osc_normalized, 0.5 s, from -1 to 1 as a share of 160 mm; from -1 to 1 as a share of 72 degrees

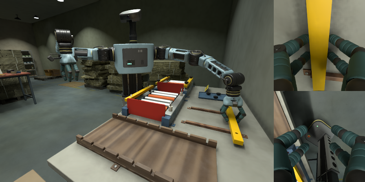R 332 -419 261, 0 0 -100, -78 -63 0, 39, tips 19 -28 131, 19 28 131, -19 28 131, -19 -28 131. L 590 447 24, 8 9 -99, -67 -73 -12, 30, tips 19 23 131, 19 -23 131, -19 -23 131, -19 23 131. Base. Camera 1086 -191 379, -94 19 -28, 20 98 -3

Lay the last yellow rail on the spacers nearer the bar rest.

[0.000, 0.000, 0.000, 0.000, 0.000, 0.000, 0.30, 0.000, 0.000, 0.000, 0.000, 0.000, 0.000, 0.000, 0.000, 0.000, 0.000, 0.000, 0.000, -0.002, -0.003, 0.075, 0.000, 0.000, 0.000, 0.82, 0.000, -0.122, -0.060, 0.000, 0.194, -0.105, 0.000, 0.186, -0.106, 0.000, -0.191, -0.107, 0.000, 0.000, 0.000]
